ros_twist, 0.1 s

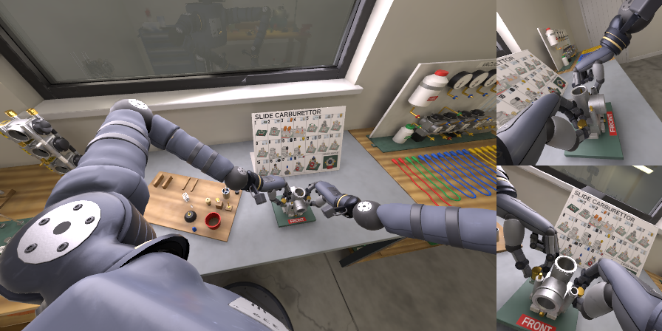R 512 26 81, 1 36 -93, 76 61 24, 7, tips 13 34 123, 23 51 124, 5 60 126, -10 41 57, -22 41 51. L 452 104 83, 6 -40 -91, -88 41 -24, 8, tips 22 -36 124, 24 -62 126, 6 -55 123, -10 -41 57, -22 -41 52. Base. Head 32 48. Camera 117 42 631, 56 36 -74, 54 -84 0

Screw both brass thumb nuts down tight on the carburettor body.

right_twist: {linear: {x: -0.001, y: -0.004, z: -0.001}, angular: {x: 0.00, y: 0.04, z: 0.10}}
right_gripper: {position: 0.000}
right_thumb: {thumb_x: -0.024, thumb_y: -0.080, thumb_z: 0.040}
right_index: {index_x: 0.004, index_y: 0.007, index_z: 0.015}
right_middle: {middle_x: -0.005, middle_y: 0.049, middle_z: 0.033}
right_ring: {ring_x: 0.000, ring_y: 0.000, ring_z: 0.000}
right_little: {little_x: 0.000, little_y: 0.000, little_z: 0.000}
left_twist: {linear: {x: 0.001, y: -0.005, z: 0.001}, angular: {x: -0.03, y: -0.10, z: 0.11}}
left_gripper: {position: 0.000}
left_thumb: {thumb_x: 0.048, thumb_y: 0.087, thumb_z: 0.051}
left_index: {index_x: 0.008, index_y: -0.057, index_z: 0.024}
left_middle: {middle_x: -0.004, middle_y: -0.010, middle_z: 0.005}
left_ring: {ring_x: 0.000, ring_y: 0.000, ring_z: 0.000}
left_little: {little_x: 0.000, little_y: 0.000, little_z: 0.000}
cmd_vel: {linear: {x: 0.000, y: 0.000}, angular: {z: 0.00}}
head: {pan: 0.00, tilt: 0.00}
